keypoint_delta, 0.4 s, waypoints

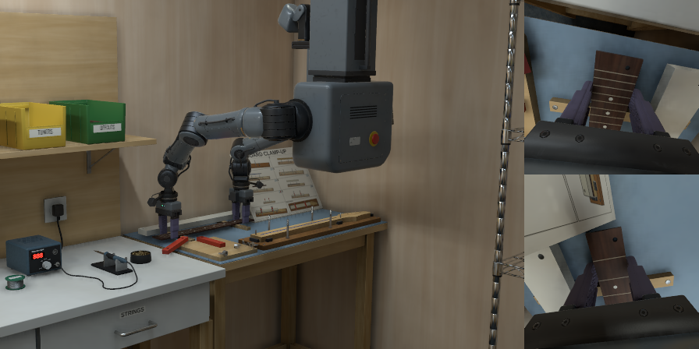R -77 663 2962, 0 100 0, 70 0 -71, 44. L -333 664 2708, 1 100 0, -70 0 71, 54. Base. Camera 1588, 0 16 99, 100 -1 0

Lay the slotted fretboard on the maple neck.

R500492499507500494494500508 L500492500506500493493500507 B500500500
